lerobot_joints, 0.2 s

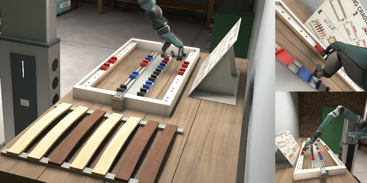R joints 91 60 85 1 -5, 58 -655 59, -5 3 -100, 5 -100 -4, 21, tips 17 22 107, 17 72 108, 7 43 74. Torso joints 716. Base. Camera -1655 -960 649, 88 24 -40, 29 -95 7
{"j1.pos": 91.2, "j2.pos": 59.7, "j3.pos": 84.7, "j4.pos": 0.5, "j5.pos": -4.9, "grip.pos": 22, "thumb_x.pos": 16.8, "thumb_y.pos": 21.9, "thumb_z.pos": 106.6, "index_x.pos": 16.6, "index_y.pos": 72.0, "index_z.pos": 107.8, "middle_x.pos": 6.5, "middle_y.pos": 43.5, "middle_z.pos": 74.2, "t1.pos": 716.0, "forward.pos": 0.0, "left.pos": 0.0, "turn_left.pos": 0.0}

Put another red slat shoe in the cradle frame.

{"j1.pos": 92.2, "j2.pos": 54.8, "j3.pos": 97.7, "j4.pos": -6.6, "j5.pos": -5.3, "grip.pos": 22, "thumb_x.pos": 16.9, "thumb_y.pos": 21.8, "thumb_z.pos": 106.4, "index_x.pos": 16.3, "index_y.pos": 71.9, "index_z.pos": 107.8, "middle_x.pos": 6.5, "middle_y.pos": 43.5, "middle_z.pos": 73.9, "t1.pos": 716.1, "forward.pos": -0.2, "left.pos": 0.0, "turn_left.pos": 0.0}
